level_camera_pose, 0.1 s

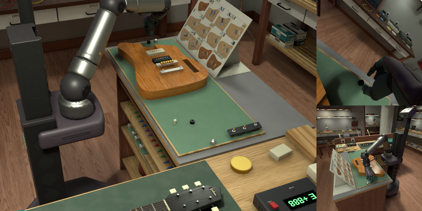R -25 915 1895, 0 100 0, -43 -1 90, 14, tips 15 26 124, 15 67 125, 7 44 75, -10 40 66, -21 39 60. Base. Camera 1831, 1 58 81, 100 -2 0
R494729724500600500457499590014t500500500i500500500m500500500r500500500l500500500 B500500500

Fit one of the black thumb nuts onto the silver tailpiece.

R494730724500600501457499590015l499500500
